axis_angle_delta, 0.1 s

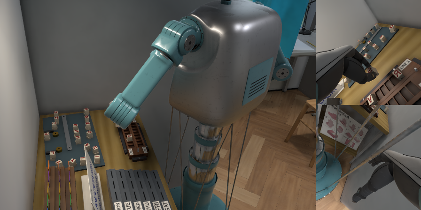R 161 -151 -5, -11 -10 -99, 76 63 -15, 96, tips 15 -12 123, 21 106 124, 4 106 125. L 287 295 88, 0 0 -100, -60 -80 -1, 6, tips 15 -31 124, 15 -61 125, 6 -45 63. Base. Camera -578 987 869, 57 -63 -53, -71 -70 7

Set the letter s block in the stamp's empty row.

right position: 0.0 0.0 0.0
left position: -4.8 -3.1 -0.4; rotation: 0.00 0.00 1.00 4.5; gripper: 0.0; thumb: 0.1 -1.4 -0.5; index: 0.2 1.5 -0.5; middle: 0.0 0.0 0.0
base: 0.0 0.0 0.0
